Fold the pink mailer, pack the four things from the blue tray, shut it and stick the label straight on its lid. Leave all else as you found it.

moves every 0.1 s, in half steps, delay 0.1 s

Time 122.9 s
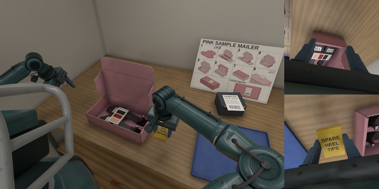C540 R510645362499599513411494544049e556590295 L403629414529593520523473593070e329607365

R399498552504500498500e436482579
R400500550e431488576
R404502556e425494574
R409504562499500502500e419502572
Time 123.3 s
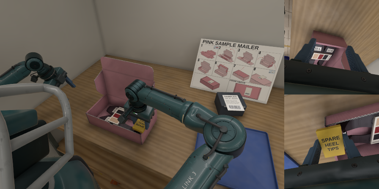C540 R488645373500599514411494546049e542586313 L403629414529593520523473593070e329607365

R414508568495500504500e414514568
R420510575491498506500e408526566
R427510578490498507500e405532561
R435510574490500507500
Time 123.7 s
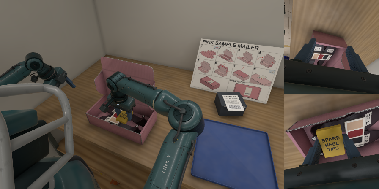C540 R469646388498600510411494546049e523589329 L403629414529593520523473593070e329607365

R451508556494500505500
R468506536496498502500
R487502518499498502500
hold
